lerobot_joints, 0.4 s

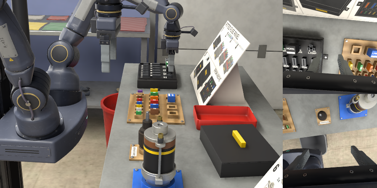R joints -8 -8 -6 88 -21 99 -1, 325 -329 291, 0 0 -100, 0 -100 0, 110. L joints -2 26 2 88 -23 70 16, 494 237 109, 0 1 -100, 5 -100 -1, 42. Torso joints 451. Base. Camera 477 -1353 596, -6 93 -36, 100 7 2
{"right_j1.pos": -7.9, "right_j2.pos": -7.5, "right_j3.pos": -5.7, "right_j4.pos": 88.4, "right_j5.pos": -21.1, "right_j6.pos": 99.3, "right_j7.pos": -1.2, "right_grip.pos": 100, "left_j1.pos": -2.2, "left_j2.pos": 25.8, "left_j3.pos": 2.3, "left_j4.pos": 87.5, "left_j5.pos": -22.8, "left_j6.pos": 69.8, "left_j7.pos": 15.9, "left_grip.pos": 38, "t1.pos": 451.4, "forward.pos": 0.0, "left.pos": 0.0, "turn_left.pos": 0.0}

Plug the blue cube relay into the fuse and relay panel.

{"right_j1.pos": -7.8, "right_j2.pos": -7.5, "right_j3.pos": -5.7, "right_j4.pos": 88.3, "right_j5.pos": -21.1, "right_j6.pos": 99.3, "right_j7.pos": -1.2, "right_grip.pos": 100, "left_j1.pos": -11.1, "left_j2.pos": 31.2, "left_j3.pos": 6.3, "left_j4.pos": 86.1, "left_j5.pos": -24.1, "left_j6.pos": 70.5, "left_j7.pos": 29.3, "left_grip.pos": 38, "t1.pos": 450.9, "forward.pos": 0.1, "left.pos": 0.2, "turn_left.pos": 0.0}
